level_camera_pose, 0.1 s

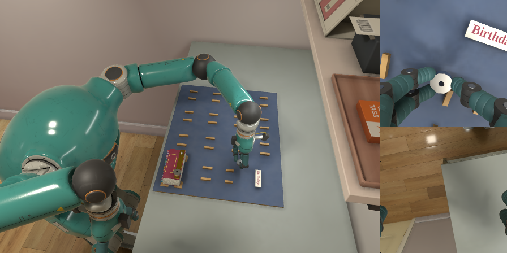R -163 681 321, 0 100 0, 27 0 96, 126, tips 0 -75 146, 12 74 147, -12 74 147. L 176 889 719, 0 100 0, 12 0 -99, 16, tips 0 16 145, 12 -17 146, -12 -17 147. Base. Camera 1754, 0 70 71, 100 0 0
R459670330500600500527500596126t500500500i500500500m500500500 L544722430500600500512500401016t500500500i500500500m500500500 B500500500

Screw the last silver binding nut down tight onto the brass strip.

L540715430500600500530500405002t500485494i500512496m500512496
